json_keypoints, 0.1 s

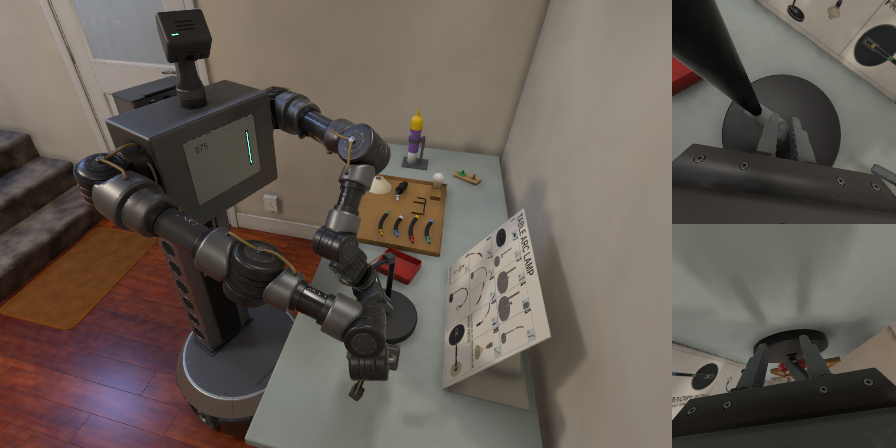R 622 -30 49, -23 63 -74, -94 -35 0, 44. L 574 104 47, 39 38 -84, 70 -71 0, 16. Base. Camera 858 -532 863, -46 64 -62, 81 59 0
{"right": {"points": [650.0, -105.2, 138.5, 651.6, -18.8, 49.4, 592.1, -41.3, 49.2]}, "left": {"points": [527.6, 58.6, 148.0, 586.8, 91.1, 47.1, 561.3, 117.0, 47.0]}, "base": [0.0, 0.0, 0.000]}

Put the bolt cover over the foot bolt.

{"right": {"points": [650.4, -104.8, 138.1, 651.9, -18.4, 48.9, 592.4, -40.9, 48.8]}, "left": {"points": [528.7, 59.8, 144.4, 582.0, 98.2, 43.4, 568.0, 112.4, 43.4]}}
